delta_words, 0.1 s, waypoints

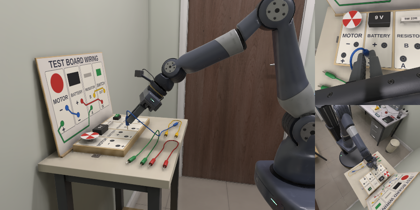R -91 259 780, -66 74 -7, -11 -1 99, 10. Base. Camera 349, 0 26 97, 100 -1 0

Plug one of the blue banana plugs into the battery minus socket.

R left 9 down 5 near 5 tipaway 0 close 10 B500500500
